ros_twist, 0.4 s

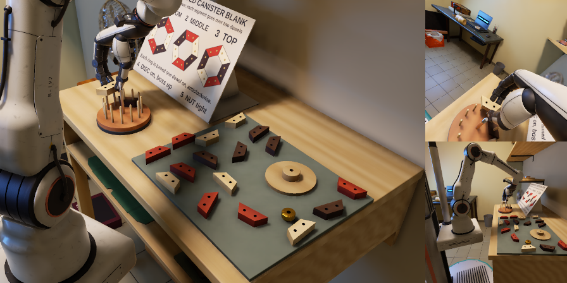R 512 230 96, -17 2 -98, 12 99 0, 21, tips 22 45 176, 33 87 178, 9 87 178, -15 61 79, -31 59 72. Base. Camera -276 -559 661, 70 42 -57, 52 -85 2

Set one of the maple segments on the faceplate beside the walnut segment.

twist: {linear: {x: -0.001, y: 0.002, z: -0.023}, angular: {x: 0.00, y: 0.00, z: 0.00}}
gripper: {position: 0.007}
thumb: {thumb_x: -0.003, thumb_y: 0.000, thumb_z: 0.000}
index: {index_x: 0.002, index_y: 0.004, index_z: 0.002}
middle: {middle_x: 0.000, middle_y: 0.000, middle_z: 0.000}
ring: {ring_x: 0.000, ring_y: 0.000, ring_z: 0.000}
little: {little_x: 0.000, little_y: 0.000, little_z: 0.000}
cmd_vel: {linear: {x: 0.000, y: 0.000}, angular: {z: 0.000}}
